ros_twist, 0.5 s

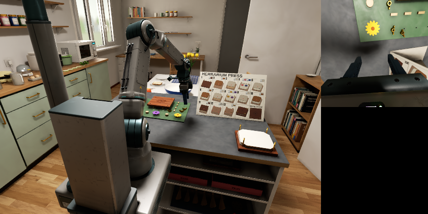R 576 -130 141, 11 -14 -98, 99 2 11, 66. Base. Camera -451 -258 560, 87 25 -42, 27 -96 -1

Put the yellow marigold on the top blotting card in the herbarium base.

twist: {linear: {x: 0.024, y: 0.090, z: -0.105}, angular: {x: 0.24, y: 0.16, z: -0.34}}
gripper: {position: 0.066}
cmd_vel: {linear: {x: 0.000, y: 0.000}, angular: {z: 0.000}}
